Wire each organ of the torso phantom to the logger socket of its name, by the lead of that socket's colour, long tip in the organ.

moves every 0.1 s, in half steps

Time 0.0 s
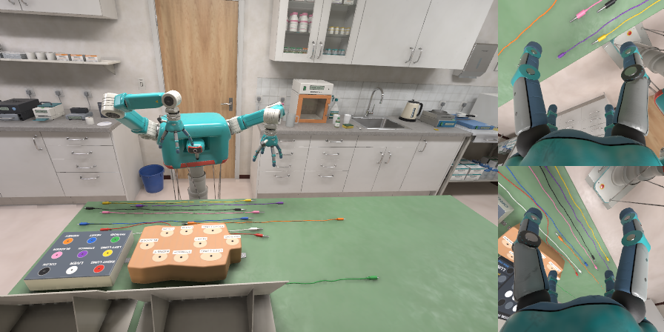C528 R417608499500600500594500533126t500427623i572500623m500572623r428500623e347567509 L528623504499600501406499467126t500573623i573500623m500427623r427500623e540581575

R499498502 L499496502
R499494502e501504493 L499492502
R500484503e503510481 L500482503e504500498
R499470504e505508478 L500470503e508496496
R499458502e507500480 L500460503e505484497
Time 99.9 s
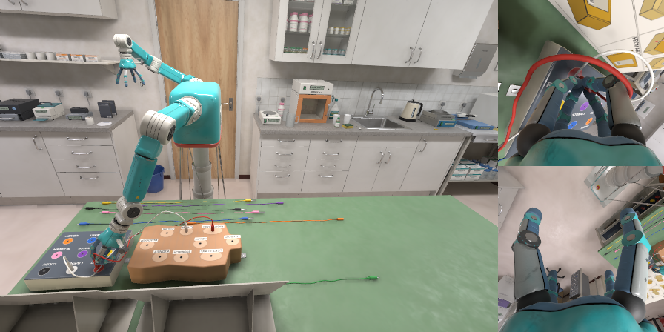C528 R328556601500600500509500400126t500427623i572500623m500572623r428500623e343534662 L381670382457582462507462408001t500511620i505500622m500497621r486500622e427562429

L527500499510500488500t500473477i460500451m500538454r540500459
L530498499509500489500t500475480i462500457m500536459r538500464
L531500500507500488500t500474477i460500451m500538453r541500458
Re499500502 L528500500508500491500e526502501
Re498500499 L527500502506500492500e531506500
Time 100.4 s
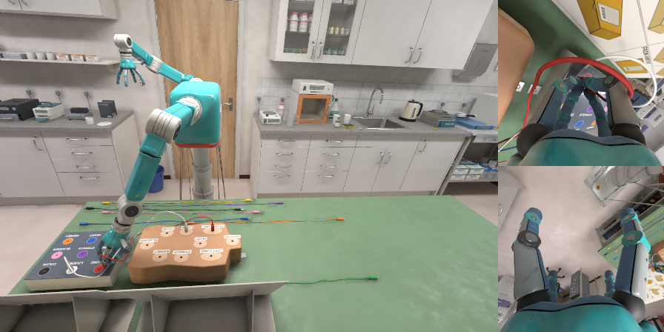C528 R328556601500600500509500400126t500427623i572500623m500572623r428500623e343534662 L387670382464588468505468405000t500511620i505500622m500497621r485500622e432561429

L528500500505500494500e526506501
L519496503
L506490502
L493488502497502503500t500475480i461500456m500537458r540500463
L484488500494500508500t500479485i465500466m500532468r535500472e483490502
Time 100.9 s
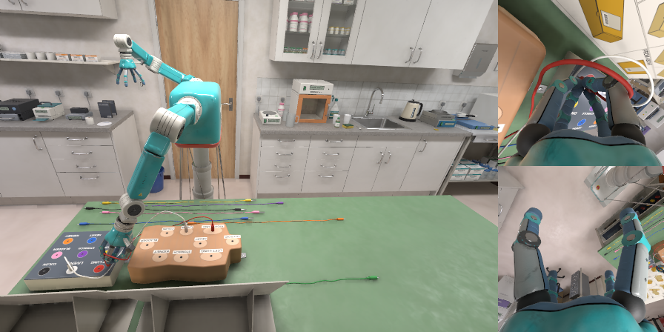C528 R328556601500600500509500400126t500427623i572500623m500572623r428500623e343534662 L389668383464588469504468405000t500511620i505500622m500497621r485500622e435560429

L482490500491498511500t500481486i467500469m500531471r533500474e475490502
L479490500491500511500e476494501
L477494502491500511500
L469494500488500514500
L469496500487500513500
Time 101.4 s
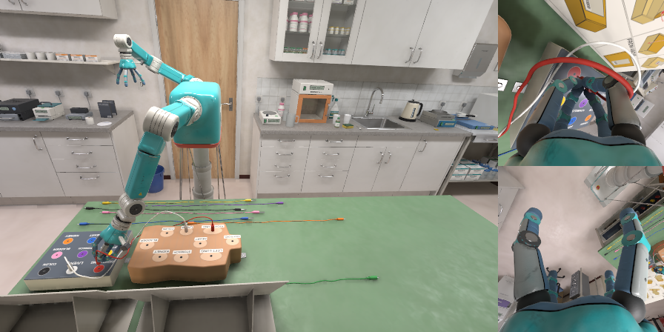C528 R328556601500600500509500400126t500427623i572500623m500572623r428500623e343535662 L381666382454580461508460409001t500511620i505500622m500497621r485500622e430559429

L483498502
hold
hold
L501506498508500499500
L503514497517500496500
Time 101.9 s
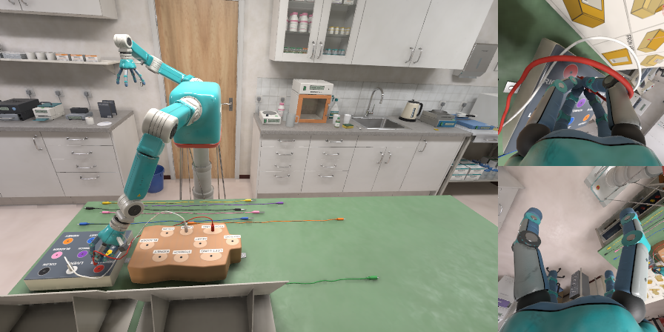C528 R328556601500600500509500400126t500427623i572500623m500572623r428500623e343535662 L380668382454580462509462408001t500511620i505500622m500497621r485500622e429560429

L505514497515500494500
L505510497
L501506498
L496504502
L495506503t500478483i464500463m500534465r536500469
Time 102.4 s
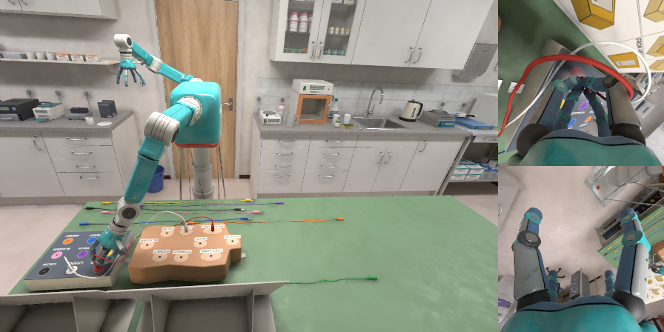C528 R328556601500600500509500400126t500427623i572500623m500572623r428500623e343535662 L380670382455583466509466406001t500511620i505500622m500497621r485500622e430563429

L493508502t500475480i462500457m500536459r539500464
L495510503t500473477i460500451m500538453r541500458
L496512505
L497514503
L497516503m500538454
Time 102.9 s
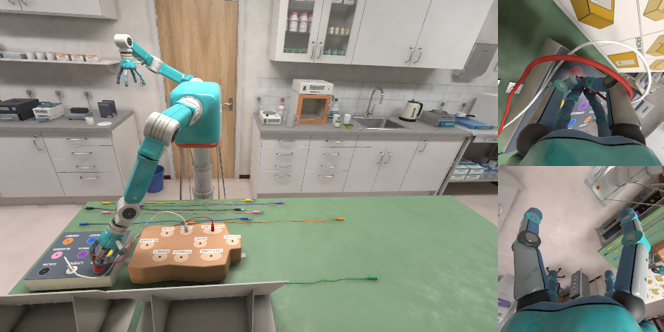C528 R328556601500600500509500400126t500427623i572500623m500572623r428500623e343535662 L380670382455582465509465407001t500511620i505500622m500497621r485500622e429564429

L497518503
hold
hold
hold
hold
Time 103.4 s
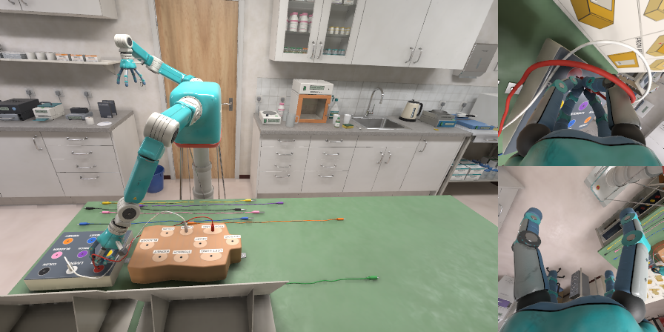C528 R328556601500600500509500400126t500427623i572500623m500572623r428500623e343535662 L380670382455582465509465407001t500511620i505500622m500497621r485500622e429564429

hold
hold
hold
L500508500
L500504497
L503504497
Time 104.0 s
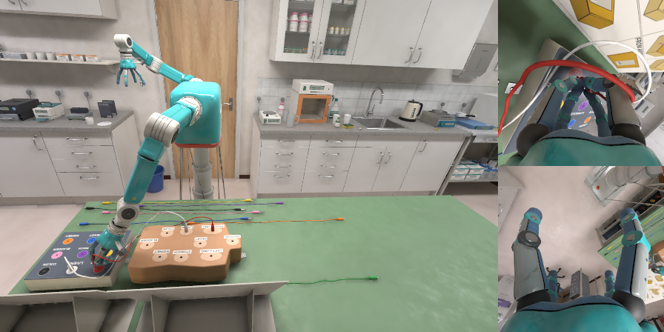C528 R328556601500600500509500400126t500427623i572500623m500572623r428500623e343535662 L379670381455582466509466407001t500511620i505500622m500497621r485500622e430564429

L506504502
L506504505
L505504507501500498500
L502504507
L501504508
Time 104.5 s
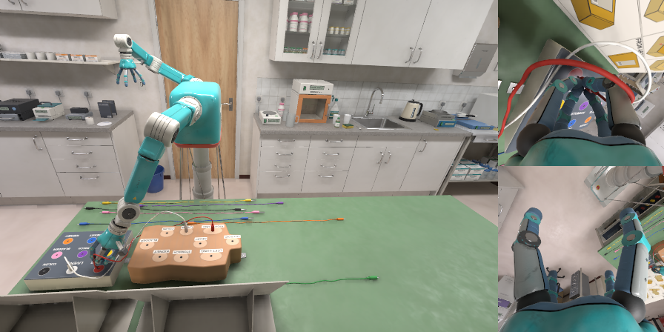C528 R328556601500600500509500400126t500427623i572500623m500572623r428500623e343535662 L380670382455583466509466406000t500511620i505500622m500497621r485500622e430564429

L498504506
L497504503
L494504501
L497504497
L500504497
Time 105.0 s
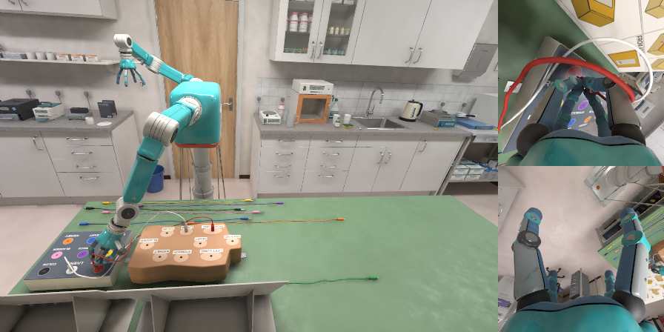C528 R328556601500600500509500400126t500427623i572500623m500572623r428500623e343535662 L379670382455583466509466406000t500511620i505500622m500497621r485500622e429564429

L503504497
L505504497
L507504498
L506504502
L503504505
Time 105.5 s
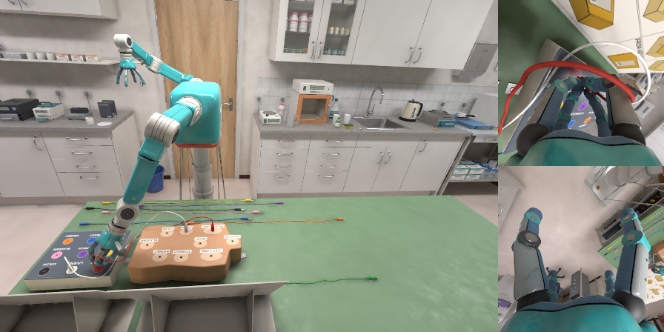C528 R328556601500600500509500400126t500427623i572500623m500572623r428500623e343535662 L380670381455583466509466406000t500511620i505500622m500497621r485500622e430564429

hold
hold
hold
hold
hold
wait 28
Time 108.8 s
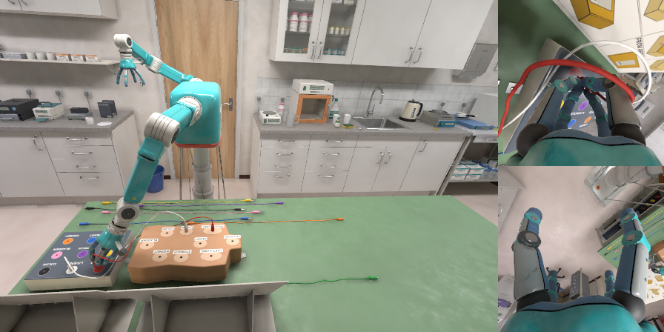C528 R328556601500600500509500400126t500427623i572500623m500572623r428500623e343535662 L380670382455583466509466406000t500511620i505500622m500497621r485500622e430564429

hold
hold
hold
hold
hold
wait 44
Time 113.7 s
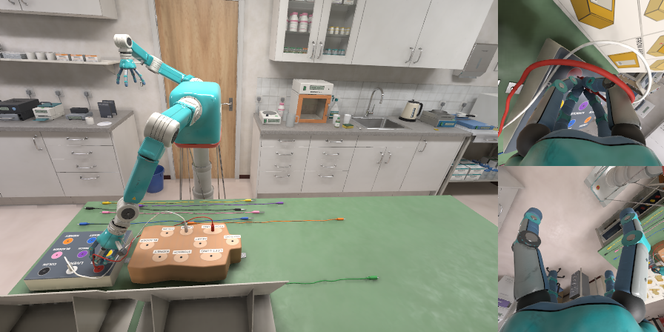C528 R328556601500600500509500400126t500427623i572500623m500572623r428500623e343535662 L380670382455583466509466406000t500511620i505500622m500497621r485500622e430564429

hold
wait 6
L506500505494500498500
L513494506488500495500
L513492503488500495500
L510494501t500477482i463500461m500535463r537500467
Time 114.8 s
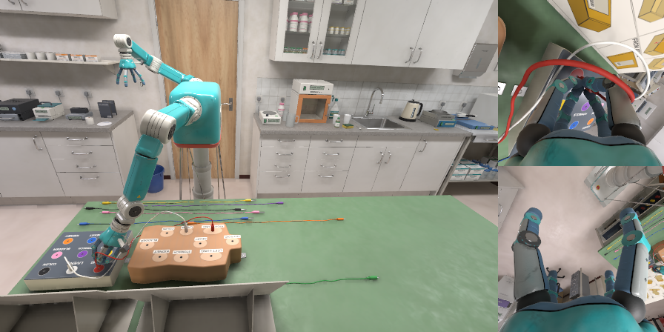C528 R327556601500600500509500400126t500427623i572500623m500572623r428500623e343535662 L381669382457581461507460409000t500511620i505500622m500497621r485500622e427561429

L504498501t500481486i467500469m500530471r533500474
L500500500
L496502499
L494504501
L496504502
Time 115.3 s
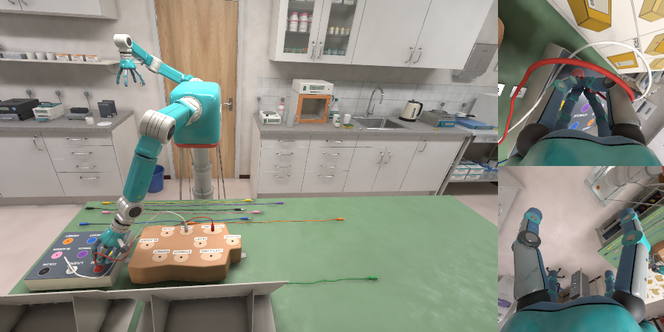C528 R328556601500600500509500400126t500427623i572500623m500572623r428500623e343535662 L380670382457581460507459409001t500511620i505500622m500497621r485500622e427562429

Lt500479485i465500466m500532468r535500472
L503504500t500481486i467500469m500531471r533500474
hold
L503502500t500479485i465500466m500532468r535500472
Lt500480485i466500467m500532469r534500472
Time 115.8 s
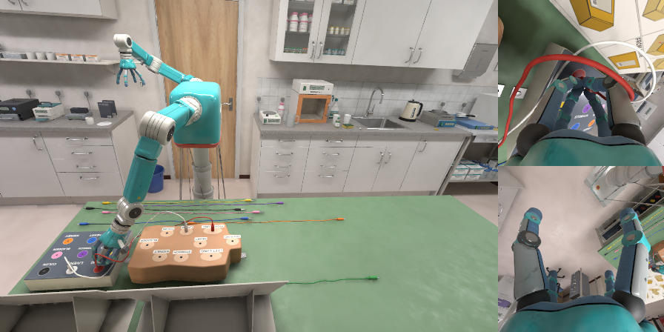C528 R328556601500600500509500400126t500427623i572500623m500572623r428500623e343535662 L381671382457581460507459409001t500511620i505500622m500497621r485500622e426563429

Lt500478483i464500463m500534465r536500469
Lt500478484i464500464m500533466r536500470
Lt500481486i467500469m500531471r533500474
hold
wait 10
L502504501
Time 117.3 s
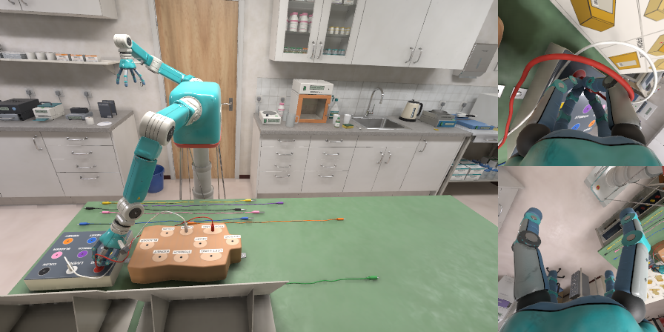C528 R328556601500600500509500400126t500427623i572500623m500572623r428500623e343535662 L380671382457581461507460409001t500511620i505500622m500497621r485500622e426563429

L502512501
L504516501t500479485i465500466m500532468r535500472
L504520501t500476482i462500460m500535462r538500466
L505524504t500474478i460500454m500537456r540500461
L505524504t500473477i460500451m500538453r541500458
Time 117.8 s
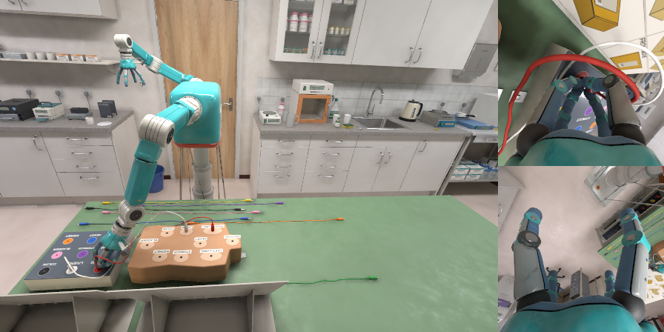C528 R328556601500600500509500400126t500427623i572500623m500572623r428500623e343535662 L380674382456580459508458409000t500511620i505500622m500497621r485500622e425565429

L506522502
hold
hold
L503510503i460500452m500537454r541500459
L502500501t500480485i468500468m500529470r534500472
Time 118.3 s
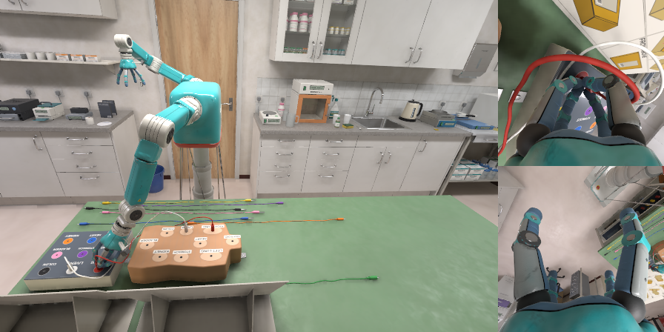C528 R328556601500600500509500400126t500427623i572500623m500572623r428500623e343535662 L380674382456581460508459409000t500511620i505500622m500497621r485500622e425565429

L502498501t500495497i491500491m500506492r515500492
Lt500507502i512500500m500486501r497500500
L502496501t500510503i514500501m500483502r495500501
Lt500510503m500485504r494500501
Lt500507502
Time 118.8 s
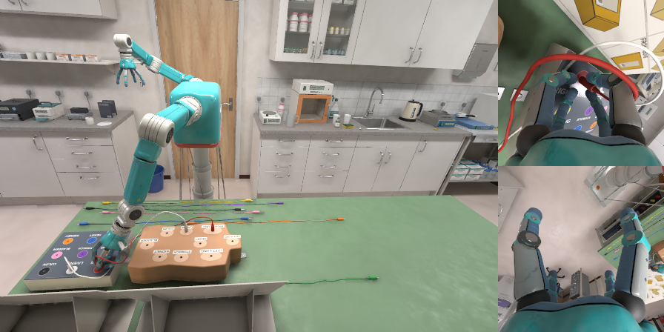C528 R328556601500600500509500400126t500427623i572500623m500572623r428500623e343535662 L380673383457581461507460409025t500521623i518500622m500482622r480500623e425564429

L502494501t500501501i503500501r497500501
L503486505502498501500r500500501
L508476509r501500500
L513460516503498505500t500499499
L515446526506496508500t500499499
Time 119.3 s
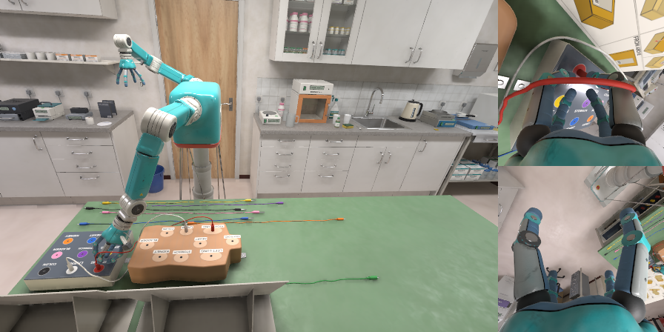C528 R327556601500600500509500400126t500427623i572500623m500572623r428500623e343535662 L382667385456581461510462408026t500520623i520500623m500480623r480500623e428560429

L504434545511492517500
L489428563518486528500
L474430569525480536500
L469438568528474542500
L499442557529468540500
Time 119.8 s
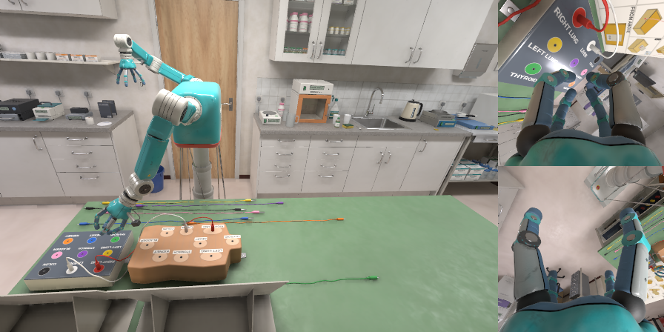C528 R328556601500600500509500400126t500427623i572500623m500572623r428500623e343535662 L377650402439572467536487407026t500520623i520500623m500480623r480500623e438546433

L539446543530464533500
L568454531531458528500
L583464522531456528500e543464526
L583476522535456527500e542472525
L577486530539458525500
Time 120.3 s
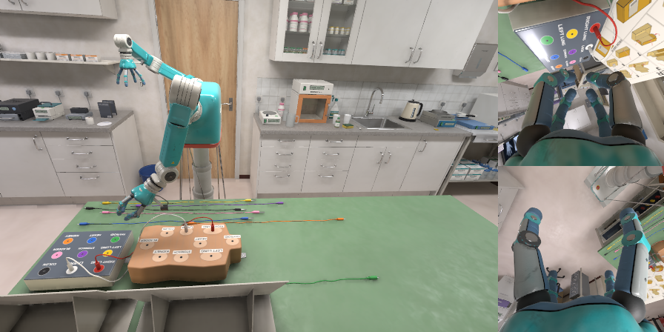C528 R328556601500600500509500400126t500427623i572500623m500572623r428500623e343535662 L396640409436566461568526431026t500520623i520500623m500480623r480500623e449535440

L573496538542458525500
L569504542545460524500
L564510545548462524500e491498498
L560514547548464524500e476504488
L553518549549464523500e470514483
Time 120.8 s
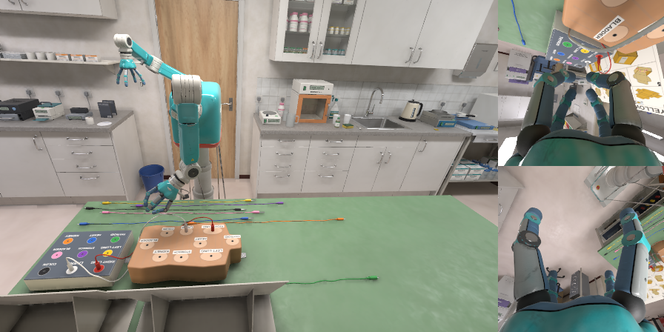C528 R328556601500600500509500400126t500427623i572500623m500572623r428500623e343534662 L414642422434567465575562477026t500520623i520500623m500480623r480500623e450533441

L550518550552464522500e468524479
L551520551553466521500e471532476
L551522551551466520500e475542474
L550526550553466518500e479552475
L550528552554466516500
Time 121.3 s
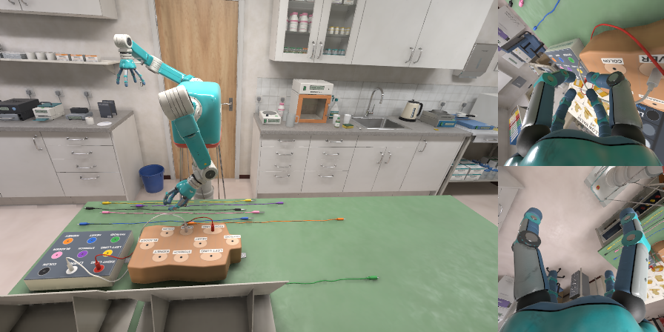C528 R328556601500600500509500400126t500427623i572500623m500572623r428500623e343535662 L428649436431569476560572535026t500520623i520500623m500480623r480500623e442542435

L552532554554468516500
L550538552552472515500
L547548547547478513500e508592484
L540554539539484512500
L526550522526494509500
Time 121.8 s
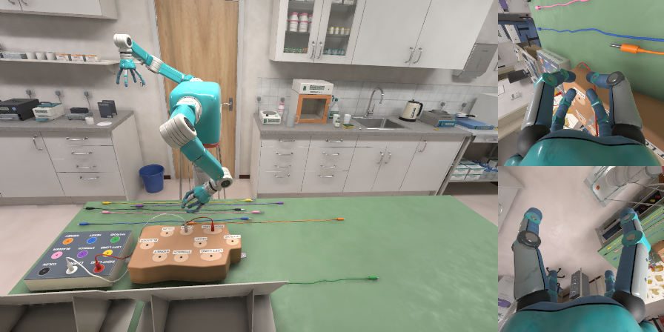C528 R328556601500600500509500400126t500427623i572500623m500572623r428500623e343534662 L440660449427567489541556572026t500520623i520500623m500480623r480500623e443565430

L508540509512502505500
L502522501503502503500
hold
hold
hold
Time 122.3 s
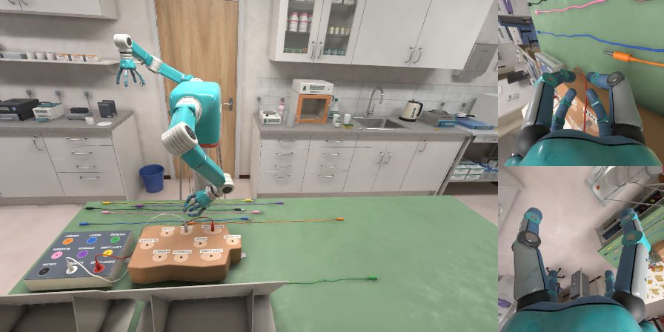C528 R328556601500600500509500400126t500427623i572500623m500572623r428500623e343534662 L440665450425565493540553575026t500520623i520500623m500480623r480500623e444572430

L502514507t500498499i495500498m500505498r505500498
L503534513t500486493i478500489m500521489r522500489
L502554520t500497499i494500498m500506498r506500498
L504568524t500487493i481500488m500519488r519500488
L505568522t500505504i509500505m500492505r491500505
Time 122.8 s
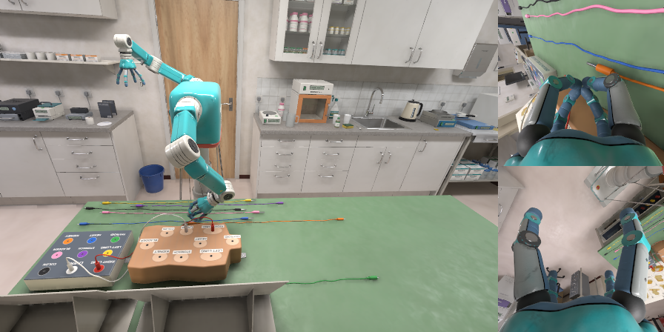C528 R328556601500600500509500400126t500427623i572500623m500572623r428500623e343535662 L441677454425565493540553575006t500511619i507500618m500492618r492500618e445584431

L504558514t500498500i495500499m500505499r505500499
L502542507t500507504i510500505m500491505r490500505
L500526503
L502516501
L502514501t500499502i499500502m500502502r497500504
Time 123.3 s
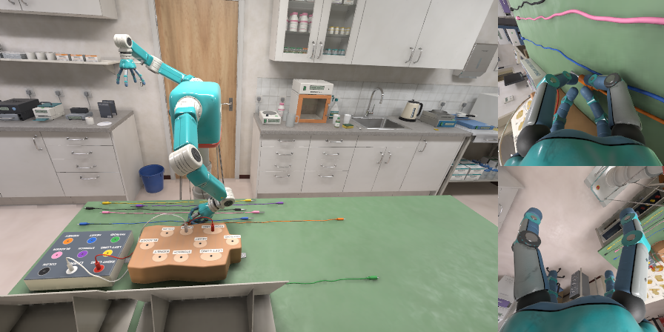C528 R328556601500600500509500400126t500427623i572500623m500572623r428500623e343534662 L441687456424565493539554574018t500515622i515500622m500484623r493500618e446594434

L503514500t500502501i497500501
Lm500505500
L501512496i494500500m500507500r495500506
Lm500506500
Li494500500m500506499r494500506
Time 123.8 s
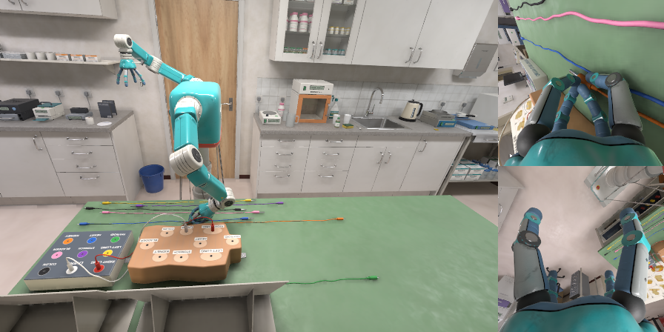C528 R328556601500600500509500400126t500427623i572500623m500572623r428500623e343535662 L441687457424565493539554575015t500519623i509500624m500490625r498500618e446594434

L501510496500500497500t500499500i494500500m500509501r496500506
Li493500500m500510500r496500505
Li491500501m500511499r497500505
Li490500499r498500506
Lm500511496r499500506
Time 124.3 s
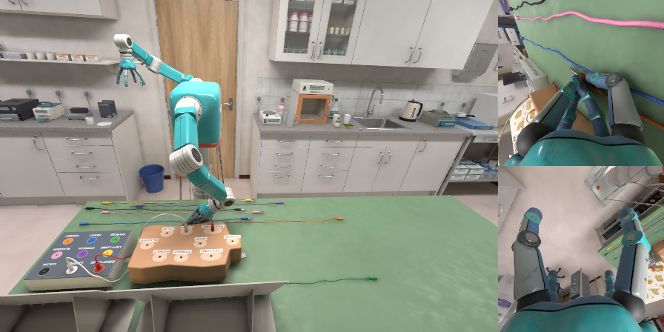C528 R328556601500600500509500400126t500427623i572500623m500572623r428500623e343535662 L441687457424565493539553575014t500519624i509500629m500491629r502500621e446594434

Li492500496r500500504
Lt500485493i467500482m500532483r513500489
Lt500472482i448500458m500549459r527500468
Lt500465471i440500432m500556434r533500448
Lt500475479i442500437m500555438r534500454
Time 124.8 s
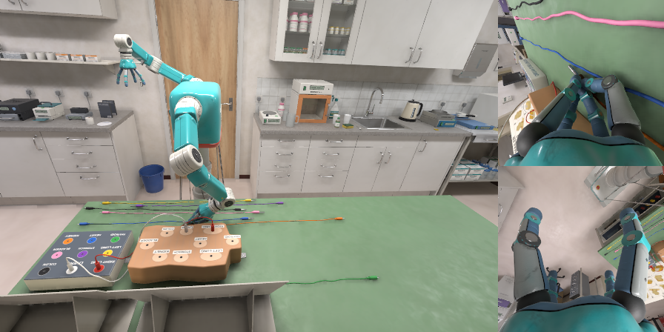C528 R328556601500600500509500400126t500427623i572500623m500572623r428500623e343535662 L442688457424565493539554575000t500507618i509500629m500493628r504500620e446594434

Lt500480484i445500446m500553447r533500463
Lt500484489i448500455m500549456r529500471
Lt500489493i461500474m500537475r521500482
L500506497t500497498i488500495m500512495r507500495
L498504499t500500499i501500499m500499499r499500499
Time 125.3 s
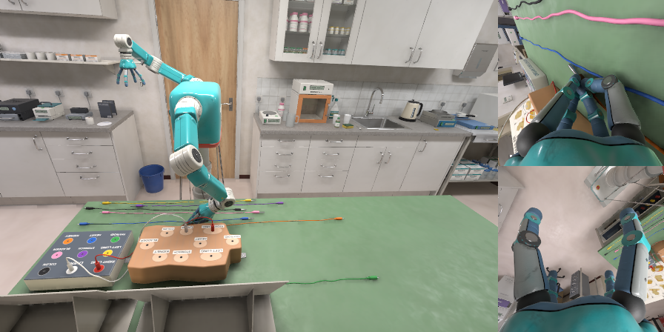C528 R328556601500600500509500400126t500427623i572500623m500572623r428500623e343535662 L442688456424565493539554575003t500509619i511500629m500492628r504500620e446594434

L498500499t500501499i502500497m500498497r498500499
L498498499t500502499i503500497m500497497r496500500
L498496499t500503500i504500497m500495496r493500501
L500494500t500511503i512500497m500484495r477500504
L500492500i509500498m500487497r472500505
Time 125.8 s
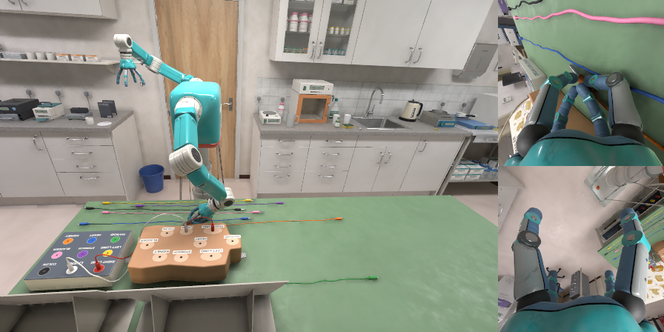C528 R328556601500600500509500400126t500427623i572500623m500572623r428500623e343534662 L441687456425566493540553575014t500514620i515500625m500487624r501500618e446594434

L500488500t500506503i506500498m500492499r470500505
L500484500t500500502i501500499r472500506e493492496
L501476498t500499501m500501500r475500505
L500460497r480500504
L499438494500502500500m500501500r495500502
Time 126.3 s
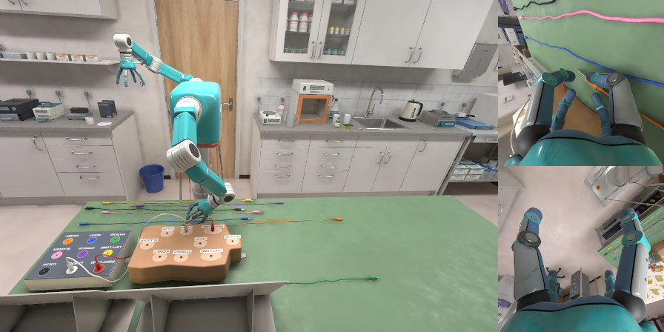C528 R328556601500600500509500400126t500427623i572500623m500572623r428500623e343534662 L441680456425566493540553575027t500520623i521500624m500479623r466500623e445589432

L501414490500510500500r509500500
L498406483499518502500r514500499
L496426476500524503500r512500499
L496456476502524501500
L500494484500518500500
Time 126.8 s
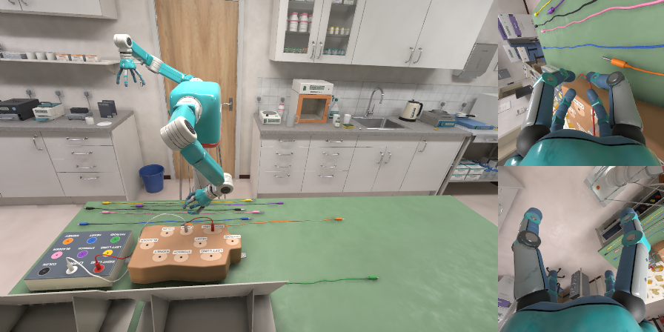C528 R328556601500600500509500400126t500427623i572500623m500572623r428500623e343534662 L441662451425566506552553567027t500520623i521500624m500480623r479500623e443567430

L499520494
L500520500
hold
hold
L500500500t500501500i501500499m500499500r499500500
L500514503t500502500m500498500r498500500
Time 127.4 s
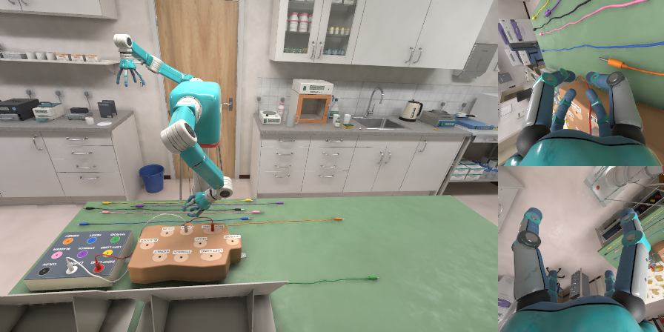C528 R328556601500600500509500400126t500427623i572500623m500572623r428500623e343534662 L440666451425566508553553566027t500520623i520500623m500480623r480500623e443570430

L499532504
L498552506i501500500m500499500e493556502
L496566507
L496566507
L498554506
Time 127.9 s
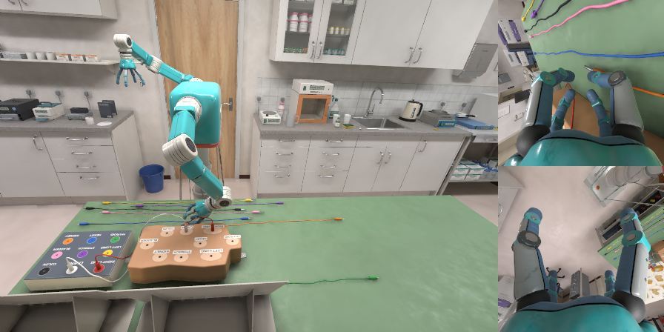C528 R328556601500600500509500400126t500427623i572500623m500572623r428500623e343535662 L440680452425565508553554566030t500522623i521500623m500478623r478500623e443584431

L500540503
L502526501
L502516501
L500510500t500497500i497500500m500504500r504500500
L503508500t500496500i496500500m500505500
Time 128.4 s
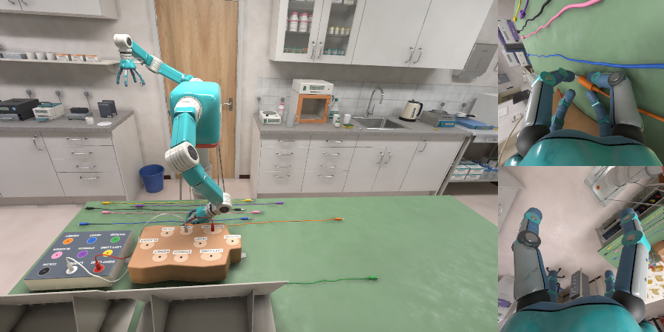C528 R328556601500600500509500400126t500427623i572500623m500572623r428500623e343534662 L439687453425565508553554565028t500520622i521500623m500479623r480500622e443591432

Lt500497501m500505500r503500501
L502506501t500503501i496500500m500505500r497500501
L503506500i496500500m500505500
Li496500500m500505500
L503508500i496500500m500506500
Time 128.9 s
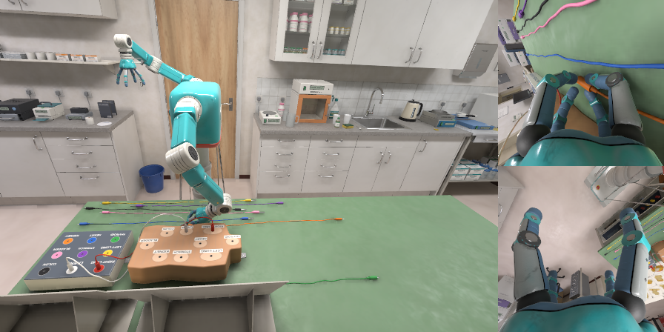C528 R328556601500600500509500400126t500427623i572500623m500572623r428500623e343535662 L440688453425565507553554565018t500517622i515500623m500486623r484500622e444592433

Li496500500m500506499
Li495500500m500506499
Li495500500m500506500
Li495500500
Li495500500m500505500
